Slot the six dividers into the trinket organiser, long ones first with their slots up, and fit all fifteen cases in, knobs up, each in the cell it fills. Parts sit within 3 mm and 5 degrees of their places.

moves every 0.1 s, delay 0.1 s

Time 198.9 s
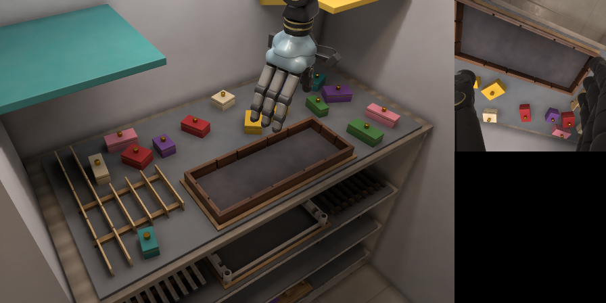C543 R537633438500600500437500423153t500408676i530590678m500590678r470590678e612494384

hold
R500501500
R500506500e500506500
R500513500e500513500
R500519500e500519500
R500523500e499521501
R500525500e499522502
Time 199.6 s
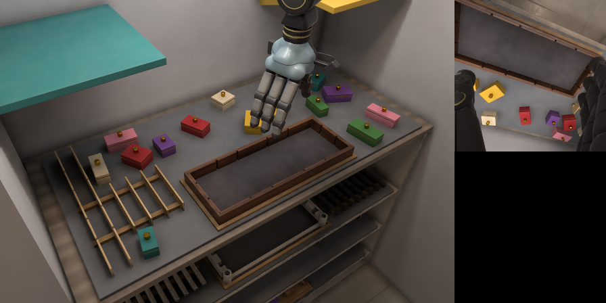C543 R537638438500600500437500423153t500408676i530590678m500590678r470590678e612499384

R500524500e499522501
R500521500e500521500
R500520499e500521500
R500520500e500521500
R500521500e500521500
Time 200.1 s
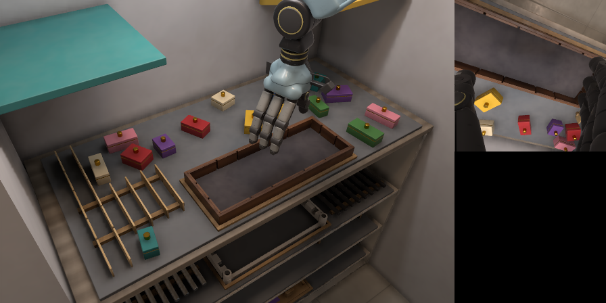C543 R537650438500600500437500423153t500408676i530590678m500590678r470590678e612511385

R500519500e500520499
R500519500e500520499
R500521500e500521500
R500522500e500521501
R500519500e501520500
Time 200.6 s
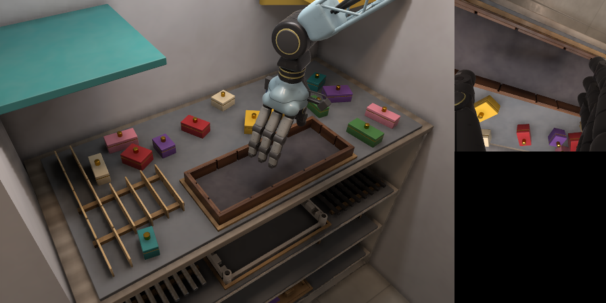C543 R537662438500600500437500423153t500408676i530590678m500590678r470590678e612522385

R500519500e500520499
R500520500e500521499
R500518500e501520498
R500511500e503516497
R500504500
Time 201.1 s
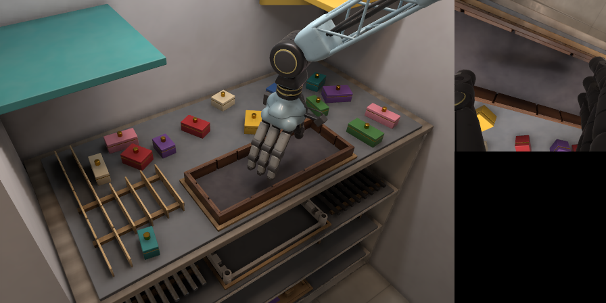C543 R537672438500600500437500423153t500408676i530590678m500590678r470590678e612533384

R500501500
hold
hold
hold
R494500495t500501500i500499500m500499500r500499500
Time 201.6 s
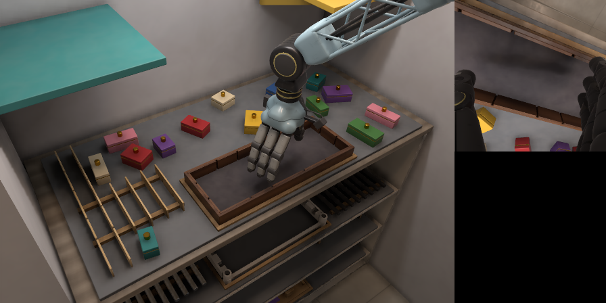C543 R537673438500600500437500423153t500408676i530590678m500590678r470590678e612535384

R486501490500501500500t500504500i500495500m500495500r500495500
R477501485499502500500t500508500i500492500m500492500r500492500
R471501481499503500500t500510500i500490500m500490500r500490500
R467502478499503501500t500510499i500490499m500490499r500490499
R465502476499503501500t500509499i500490499m500490499r500490499
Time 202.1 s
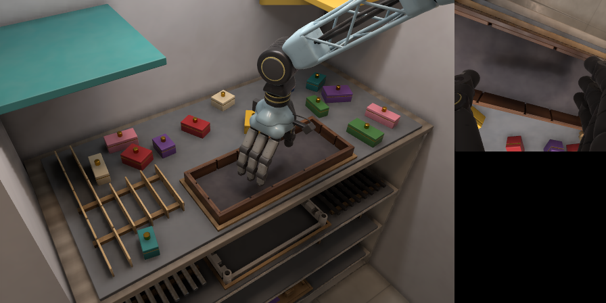C543 R528674432500600499435499424143t500415677i530582679m500582679r470582679e608536383

R465501476499503501500t500507500i500490500m500490500r500490500
R464501476499503500500t500506500i500490500m500490500r500490500
R464501476499503501500t500507500i500489500m500489500r500489500
R464501476499503501500t500507500i500489500m500489500r500489500
R465501476499503501500t500508499i500488500m500488500r500488500
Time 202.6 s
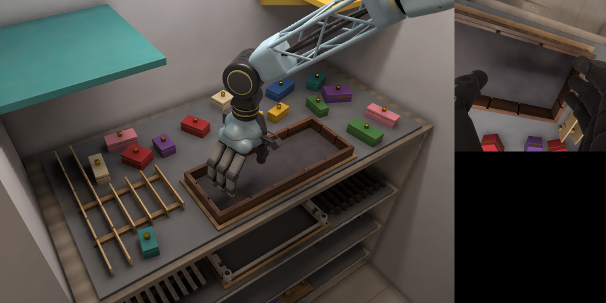C543 R509674419499600498430497428116t500426676i530566678m500566678r470566678e597540382

R464502476499502501500t500508499i500488500m500488500r500488500
R464502475499502501500t500509500i500488500m500488500r500488500
R465501476499503501500t500510500i500489500m500489500r500489500
R464501476499503501500t500510500i500489500m500489500r500489500
R464501476499503501500t500511500i500488500m500488500r500488500
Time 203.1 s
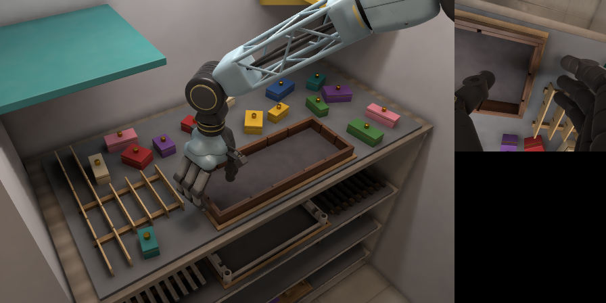C543 R489675406498600496427496432087t500438676i530548678m500548678r470548678e585545379

R465501476499503501500t500510500i500488500m500488500r500488500
R465501476499503501500t500510500i500488500m500488500r500488500
R464501476499503501500t500511500i500488500m500488500r500488500
R464502476499503501500t500512500i500488500m500488500r500488500
R465502476499503501500t500512500i500488500m500488500r500488500
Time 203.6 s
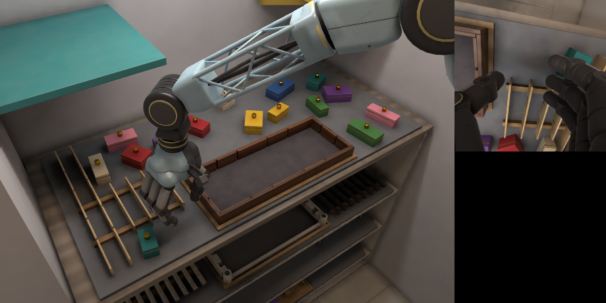C543 R470675393497600494423494437056t500452676i530531678m500531678r470531678e572553376

R465501476499503502500t500512500i500494500m500494500r500494500
R465501476499503502500t500512500i500495500m500495500r500495500
R464501476499503501500t500512500i500496500m500496500r500496500
R464502477499503501500t500513500
R465502477499503501500t500505500i500499500m500499500r500499500
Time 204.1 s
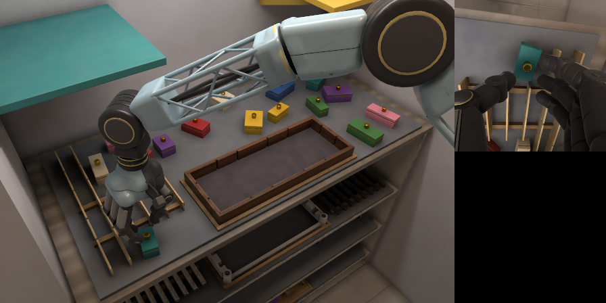C543 R450676381495600492419492441028t500469676i530520678m500520678r470520678e559562371

R467502477499503501500t500506498i500496499m500496499r500496499
R470505479499502502500t500502500i500499500m500499500r500499500
R478510485500502502500t500505500
R488511492t500507498i500497499m500497499r500497499
R495507497t500501500i500501500m500501500r500501500
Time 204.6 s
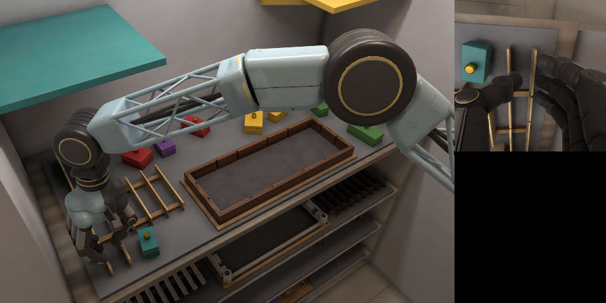C543 R434679370493599491417490446016t500477676i530517678m500517678r470517678e548573365

R499503499i500501500m500501500r500501500
Rt500500501
hold
R499502503
R493509511499500500500
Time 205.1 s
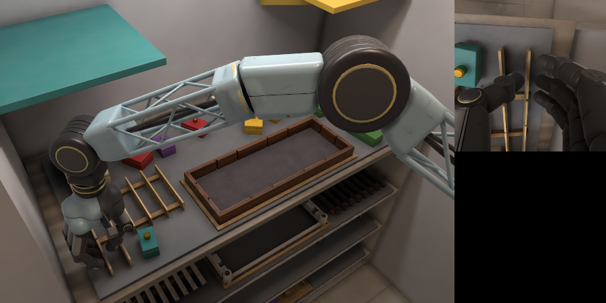C543 R432681368493599492417489446014t500480676i530517678m500517678r470517678e547575364

R488517519
R487518520
R490513515500501500500
R495506508
hold
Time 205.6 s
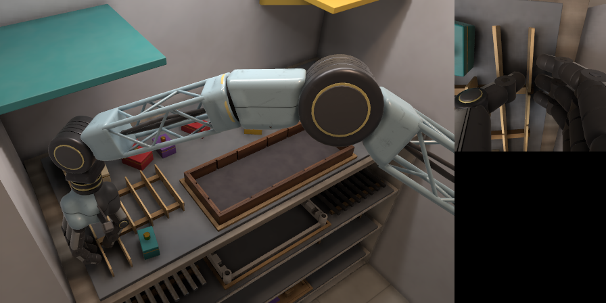C543 R427687376493599491416489446013t500481676i530517678m500517678r470517678e542585368

R500500500
hold
Rt500501500i500499500m500499500r500499500
Rt500504500i500496500m500496500r500496500
R500500500
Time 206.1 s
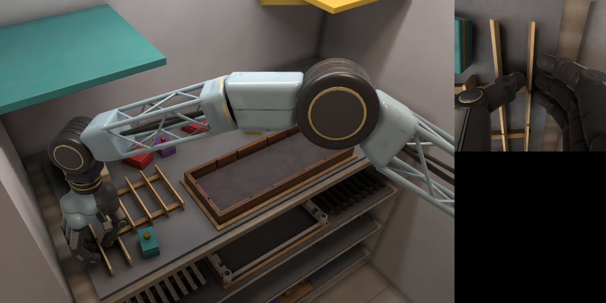C543 R427688377493599491416489447013t500481676i530517678m500517678r470517678e541586368

Rt500504500i500496500m500496500r500496500
Rt500504500i500496500m500496500r500496500
Rt500504500i500496500m500496500r500496500
Rt500504500i500495500m500495500r500495500
Rt500499500i500495500m500495500r500495500
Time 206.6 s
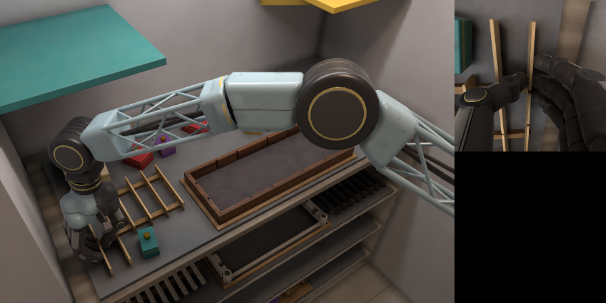C543 R427688377493599491416489447002t500486676i530511678m500511678r470511678e541586368

Rt500506498i500498499m500497499r500497499
Rt500514494i500495497m500495497r500495497
R501499500t500521490i500493496m500493496r500493496
R502491498t500519490
R503480496t500518491i500490496m500490496r500490496
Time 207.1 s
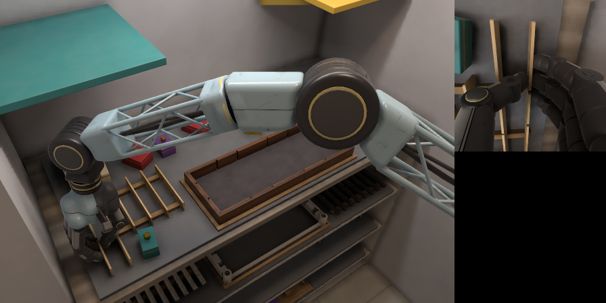C543 R427688377493599491416489447000t500488675i530510678m500510678r470510678e541585368

R506471491
R509468487
R509470487
R506478490
R503488495
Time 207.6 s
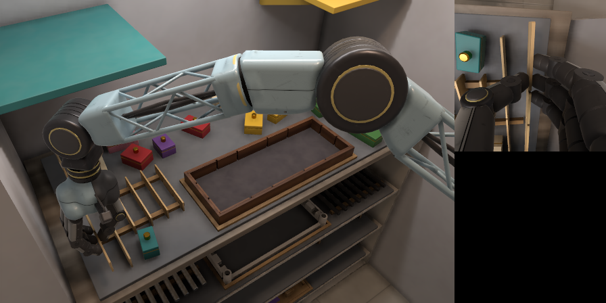C543 R431673372493599491416489447000t500488675i530510677m500510678r470510678e546576365

hold
hold
hold
R506494504500505500500
R515489510500511500500
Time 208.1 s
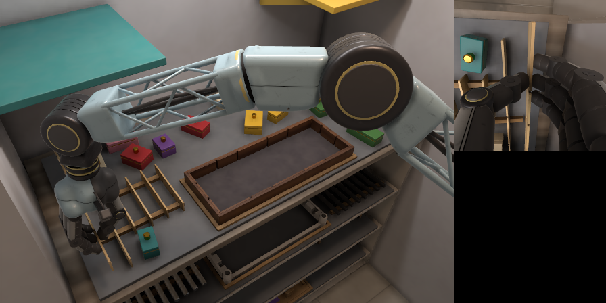C543 R431671371493599491416489447000t500488675i530509677m500510678r470510678e547574365

R527487518500517500500
R537491524500522500500
R542495527499525500500
R544497529499525499500
R543498529499525499500
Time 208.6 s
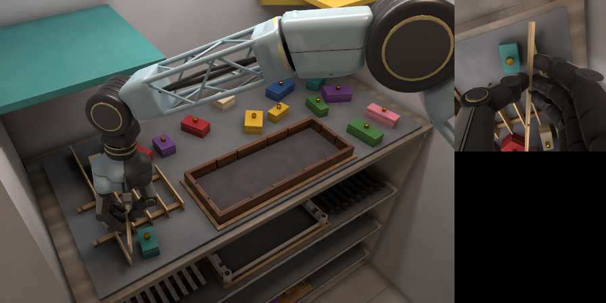C543 R448667382490599493402488482000t500488675i530509677m500510678r470510678e560559366

R543499528499526500500
R544499528499526500500
R543499528499525499500
R543500529500525499500
R543499529500526500500
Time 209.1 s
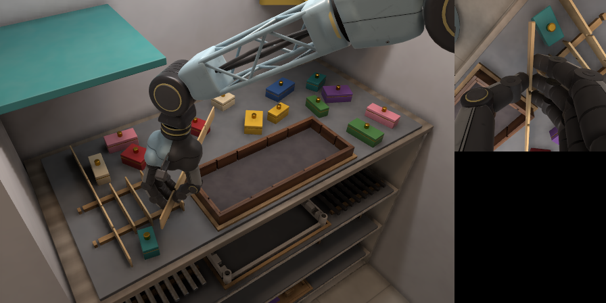C543 R472667397487599496405489529000t500488675i530509677m500510678r470510678e575545365

R544499528499526500500
R543499528499525500500
R543501528500525500500
R542501527500525499500
R537502523500522499500
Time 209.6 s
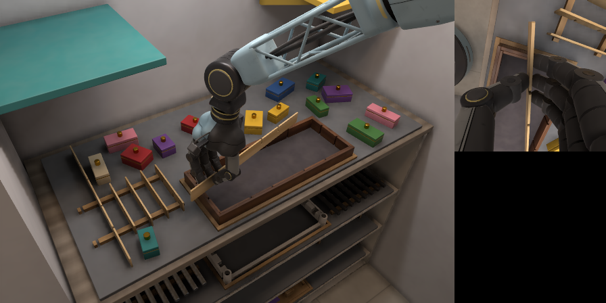C543 R495667412485599502430488570000t500488675i530509677m500510678r470510678e588536363

R529505519500518500500
R517506511500510500500
R506506504
R500504500
hold
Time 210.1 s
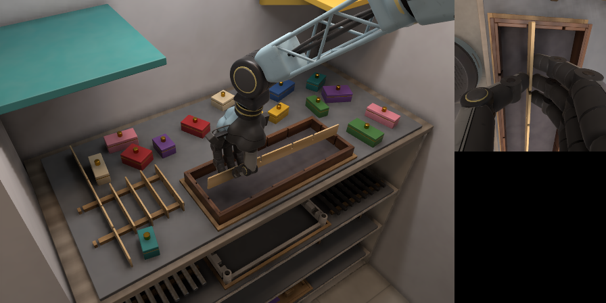C543 R506670419486599504446489584000t500488675i530509677m500510678r470510678e592534362

hold
hold
R501501500
R502502500
R502506501
R501508500
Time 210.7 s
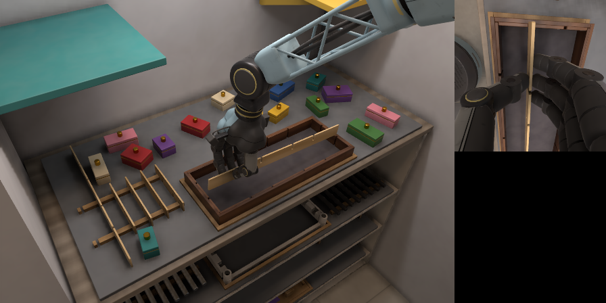C543 R506670419486599504446489584000t500488675i530509677m500510678r470510678e592534362

R501508499
R501505497
R502503497
R501503497500501500500
R499506501501502499500
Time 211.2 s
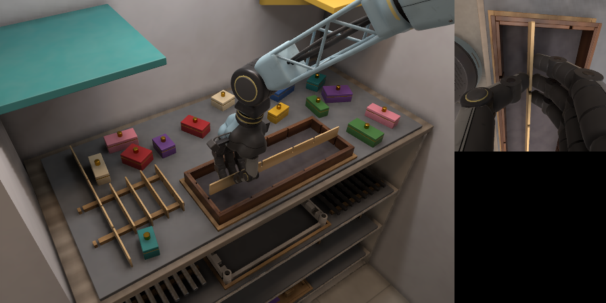C543 R507674418486599504446489583000t500488675i530509678m500510678r470510678e591534363

R497508505
R497506505501501500500
hold
hold
hold
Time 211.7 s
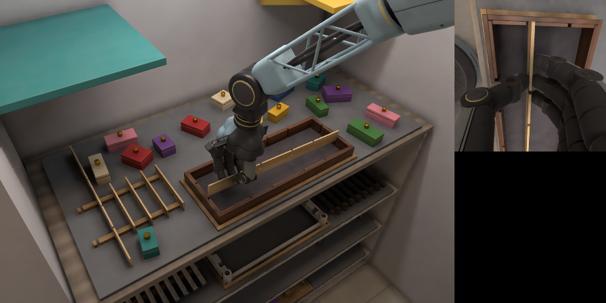C543 R506676420487599506448488585000t500488675i530509678m500510678r470510678e589536363

R501503501501500499500
R503506502502500498500t500517492i500492497r500489495
R502509501502500497500
R501510500501500497500
R500512500501500498500
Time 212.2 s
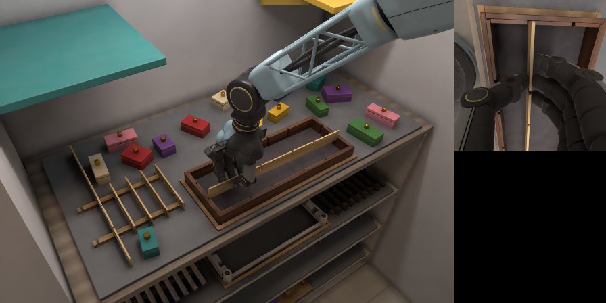C543 R506679420489599508447488584000t500488675i530509678m500510678r470510678e587537363

R499514500501500498500
R499515500
R500513500
R500509500
R500506500
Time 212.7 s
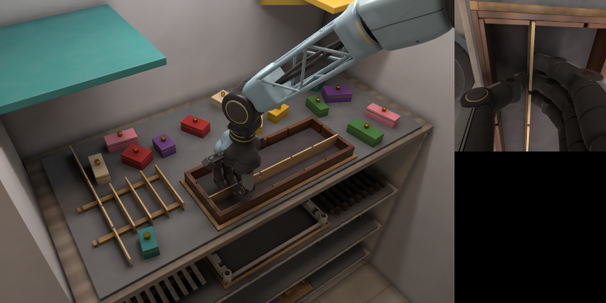C543 R506686420491599508447488584000t500488675i530510678m500510678r470510678e582540364

R500504500
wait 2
R500501500t500509496i500496498m500495498r500494498
Rt500501500i500499500m500499500r500499500
Rt500499500i500501500m500501500r500501500
hold
Rt500499500i500501500m500501500r500501500
Ri500501500m500501500r500501500
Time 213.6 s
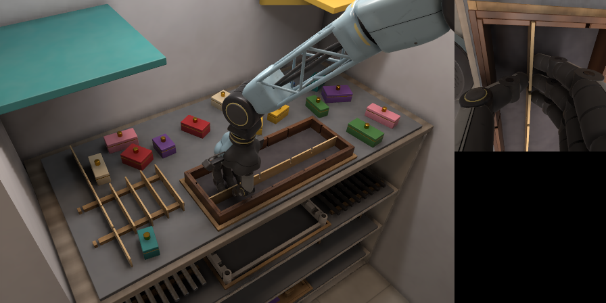C543 R505687420491599508447488584002t500486676i530511678m500511678r470511678e581541364

Rt500495500i500505500m500506500r500506500
Rt500494500i500506500
hold
Rt500498500
R501497500
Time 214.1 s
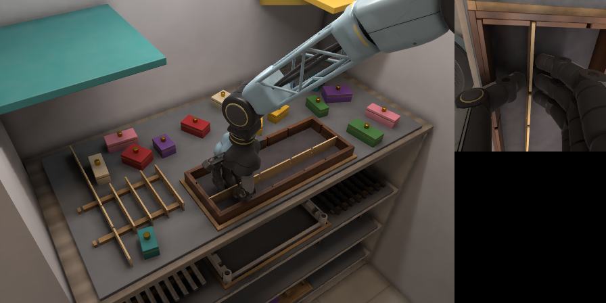C543 R505687420491599508447488584012t500481676i530516678m500516678r470517678e581541364

R501488500
R498479499500502500500
R485477494500510501500
R470481487500518501500
R458489482500524500500
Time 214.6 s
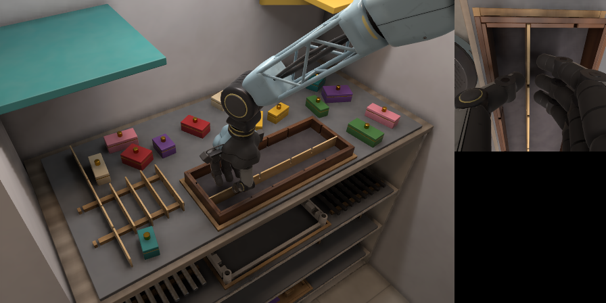C543 R503680419491599509453488587014t500480676i530517678m500517678r470517678e583539361

R453495480500527501500
R452499480500529501500
R452499480500529502500
R452500479500528502500
R452500479500528502500
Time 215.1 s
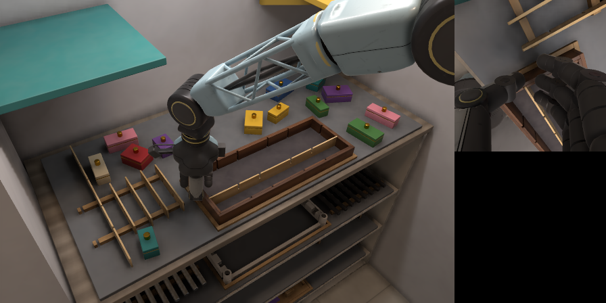C543 R479677409495599512500488599014t500480676i530517678m500517678r470517678e566547350

R452501480501529502500
R452501480501529502500
R452501480501528502500
R452501480501528502500
R453503480501528502500
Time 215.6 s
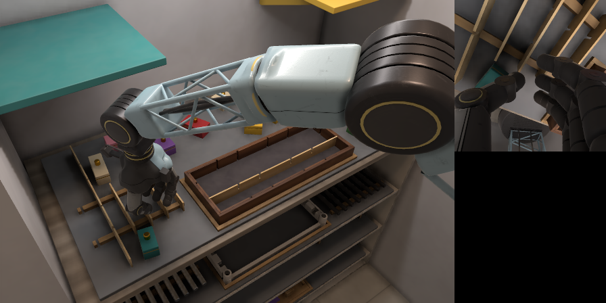C543 R453677398499599514551489585014t500480676i530517678m500517678r470517678e548563339

R456505481501527502500
R466509486501522501500
R478511492501515501500
R489508496500508501500
hold
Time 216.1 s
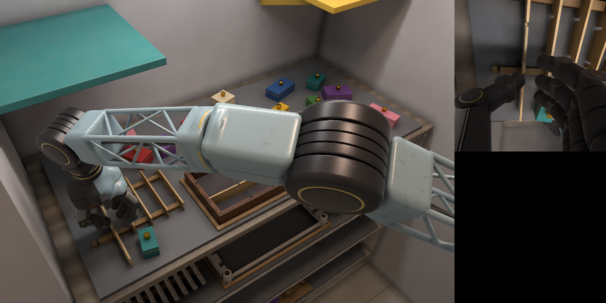C543 R433681389504599515582488555014t500480676i530517678m500517678r470517678e534585335

hold
hold
hold
hold
R500499501
hold
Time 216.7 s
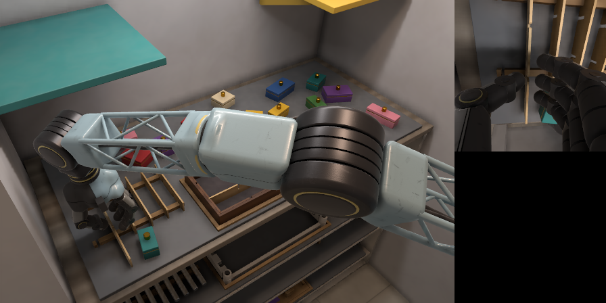C543 R432681389504599515584489554014t500480676i530517678m500517678r470517678e534586335

R500499501
hold
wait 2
R495509509
R489518517
R489521518
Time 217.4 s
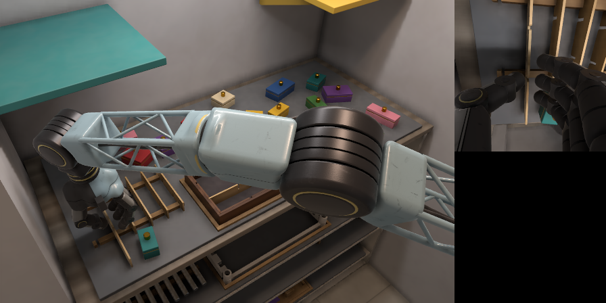C543 R431682390503599515584489554014t500480676i530517678m500517678r470517678e533588337

R492515513500500501500
R496506506
hold
hold
R500500500
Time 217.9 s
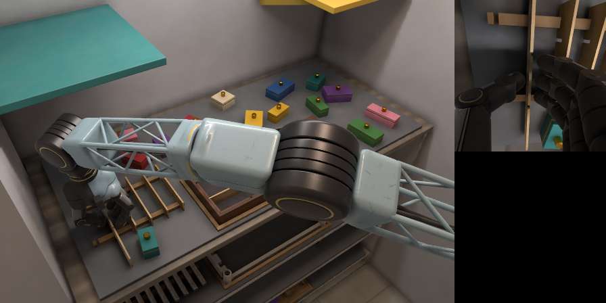C543 R428688396503599515584489553014t500480676i530517678m500517678r470517678e530597342

hold
R500500500
hold
R500501499
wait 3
R500501500t500504500i500496500m500497500r500497500
Rt500505500i500495500m500495500r500495500
Rt500505500i500495500
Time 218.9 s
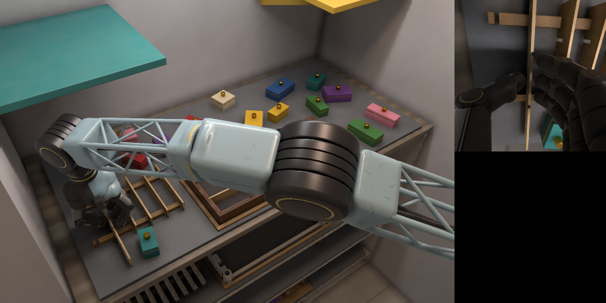C543 R428688396503599515584489554011t500482676i530516678m500516678r470517678e530597342

Rt500505500i500495500m500495500r500495500
Rt500505500i500495500m500495500r500495500
Rt500505500i500495500m500495500r500494500
Rt500500499i500499500m500499500r500494500
Rt500502499i500498499m500498499r500497499
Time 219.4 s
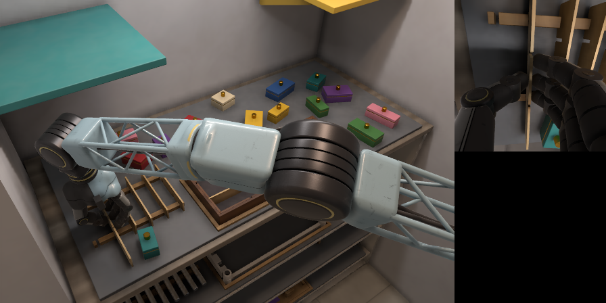C543 R428688396503599515584489554001t500486677i530510679m500510679r470512679e530597342

Rt500509496i500495498m500495498r500497498
R500501499t500516493i500491496m500492496r500494497
R502493496t500521490i500489495m500489495r500491496
R505482491
R512471482t500519491
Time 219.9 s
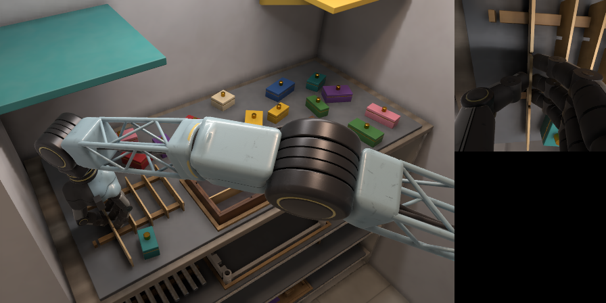C543 R428687395503599515584489554000t500488676i530510678m500510678r470510677e530595341

R518467474i500489495
R518470474
R513477481
R507489491
hold
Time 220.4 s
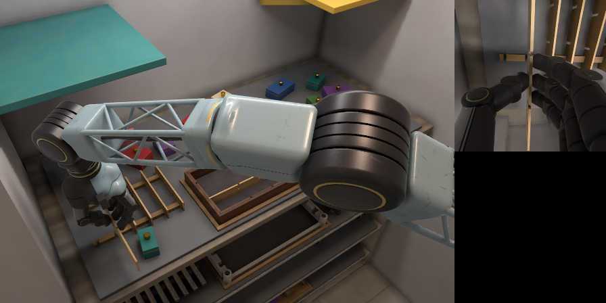C543 R435672384502599515584490554000t500488676i530509678m500510678r470510678e538578331

R501500500
hold
R501498501
R507495505500497500500
R515490511500493500500
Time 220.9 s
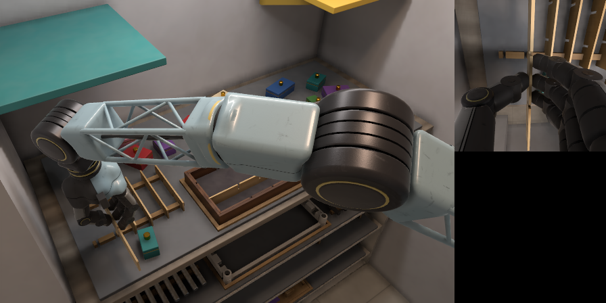C543 R436672384503599515584490554000t500488676i530509678m500510678r470510678e538577331

R527489520500488500500
R535492527500485500500
R541495531499483499500
R543497532499483499500
R543498532500483499500
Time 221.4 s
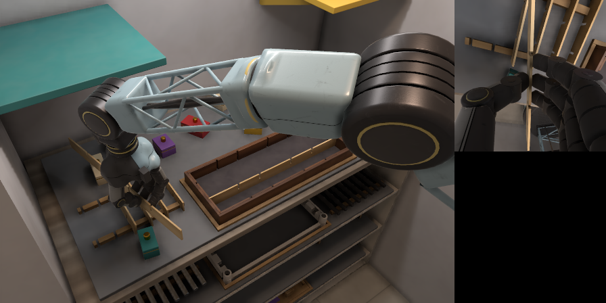C543 R453668396500599514567490573000t500488676i530509678m500510678r470510678e548563335

R543499531500483499500
R542499531499483499500
R542499532499483499500
R542499532500483500500
R543500532500483500500
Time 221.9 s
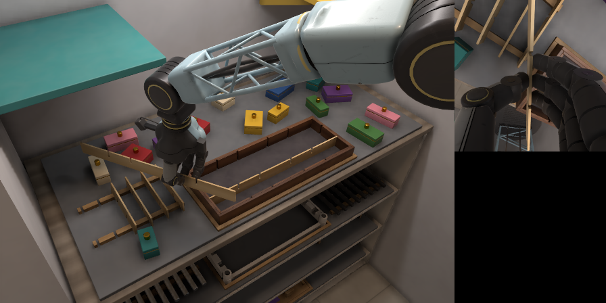C543 R476668413496599513540490591000t500488676i530509678m500510678r470510678e563549345

R543499532500483499500
R543499532500483499500
R542499531500483499500
R542500532499483499500
R542500532499483499500
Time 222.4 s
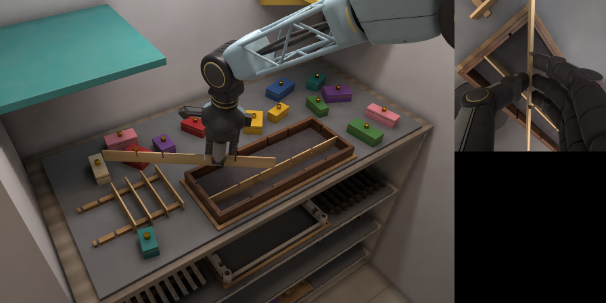C543 R499668430493599512509489599000t500488676i530509678m500510678r470510678e577541356

R542500532500483499500
R542499531500483499500
R542500531500483499500
R543500532500483500500
R542499532500483500500
